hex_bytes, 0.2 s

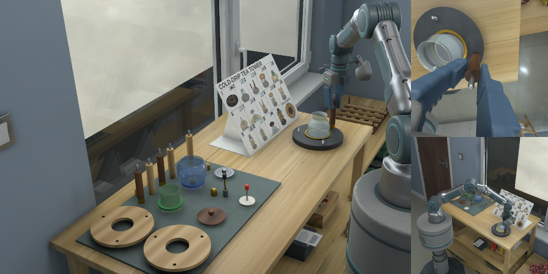R 485 822 1813, 0 100 0, 86 0 51, 23. Base. Camera 946, -2 46 89, 100 4 0

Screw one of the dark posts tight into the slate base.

7ED7FF8037FF8009C9DB9800800800
